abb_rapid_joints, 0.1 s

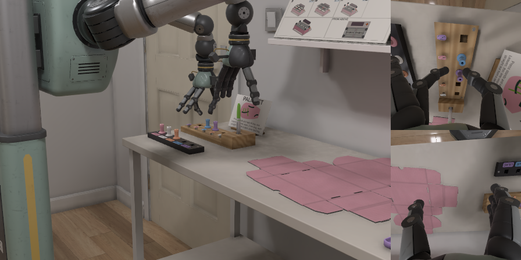R joints 118 46 -107 119 -84 18 70, 463 -225 208, 0 0 -100, -1 100 0, 126, tips 0 -75 145, 23 74 147, 0 74 147, -23 74 147. L joints 103 20 -120 77 -68 19 -34, 615 154 89, -1 0 -100, 100 -2 -1, 26, tips 0 22 145, 23 -102 129, 0 -21 147, -23 -102 130. Torso joints 689. Base. Camera -445 -1340 448, 55 80 -23, 83 -56 -1
T_ROB_R: MoveAbsJ [117.5,46.4,-107.1,118.9,-83.7,17.7,70.4], vmax, fine, tool0;
T_ROB_R: g_MoveTo 126.1;
T_ROB_R: Set_thumb [0.0,-75.3,145.1];
T_ROB_R: Set_index [23.0,73.7,146.7];
T_ROB_R: Set_middle [0.0,73.7,146.7];
T_ROB_R: Set_ring [-23.0,73.7,146.7];
T_ROB_L: MoveAbsJ [103.5,19.7,-119.7,76.7,-68.4,18.7,-33.9], vmax, fine, tool0;
T_ROB_L: g_MoveTo 26.1;
T_ROB_L: Set_thumb [0.0,22.4,145.0];
T_ROB_L: Set_index [23.0,-102.2,129.5];
T_ROB_L: Set_middle [0.0,-21.4,146.6];
T_ROB_L: Set_ring [-23.0,-102.0,129.8];
Set_torso [688.7];
Set_base [0.0,0.0,0.0];

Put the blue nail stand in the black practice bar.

T_ROB_R: MoveAbsJ [117.6,46.4,-107.1,119.0,-83.8,17.8,70.4], vmax, fine, tool0;
T_ROB_R: Set_index [23.0,73.6,146.8];
T_ROB_R: Set_middle [0.0,73.6,146.8];
T_ROB_R: Set_ring [-23.0,73.6,146.8];
T_ROB_L: MoveAbsJ [102.2,18.6,-120.6,73.0,-67.4,18.8,-35.9], vmax, fine, tool0;
T_ROB_L: g_MoveTo 26.7;
T_ROB_L: Set_thumb [0.0,22.8,144.9];
T_ROB_L: Set_index [23.0,-101.5,129.5];
T_ROB_L: Set_middle [0.0,-21.3,146.6];
T_ROB_L: Set_ring [-23.0,-102.3,129.8];
Set_base [-0.1,-0.1,0.0];
